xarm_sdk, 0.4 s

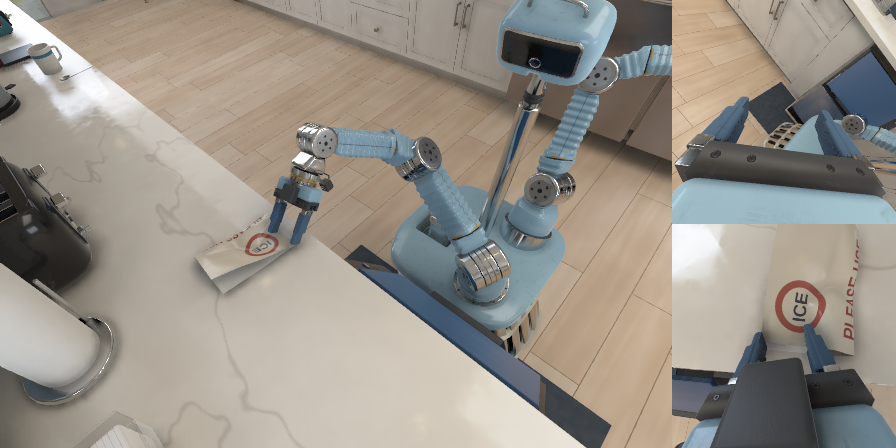R -273 -578 929, 14 -70 -70, -98 -20 0, 56. L 381 294 964, 35 -73 -59, -74 -60 30, 94. Camera 224 -837 1591, -49 41 -76, 71 70 -8
right.set_servo_cartesian([-273.3, -577.7, 929.2, 179.7, -45.3, -78.4])
right.set_gripper_position(503)
left.set_servo_cartesian([381.1, 294.3, 963.6, 153.3, -48.5, -30.5])
left.set_gripper_position(850)

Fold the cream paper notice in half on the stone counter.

right.set_servo_cartesian([-274.5, -578.7, 934.8, 179.7, -44.9, -78.5])
right.set_gripper_position(508)
left.set_servo_cartesian([380.7, 293.8, 964.0, 153.3, -48.4, -30.6])
